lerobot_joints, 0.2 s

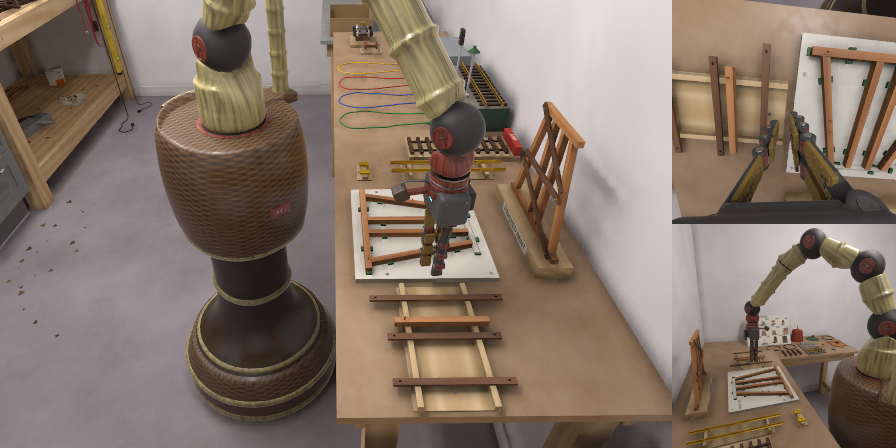R joints -4 25 32 82 1 41 -53, 644 47 75, 0 1 -100, -83 56 1, 17. Torso joints 259. Camera 1008 -526 690, -58 52 -63, 67 74 -1
{"j1.pos": -4.0, "j2.pos": 25.4, "j3.pos": 31.6, "j4.pos": 81.7, "j5.pos": 0.8, "j6.pos": 41.1, "j7.pos": -52.7, "grip.pos": 13, "t1.pos": 258.7}

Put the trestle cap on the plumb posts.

{"j1.pos": -1.0, "j2.pos": 30.2, "j3.pos": 29.4, "j4.pos": 76.1, "j5.pos": 0.7, "j6.pos": 43.5, "j7.pos": -51.7, "grip.pos": 13, "t1.pos": 258.7}
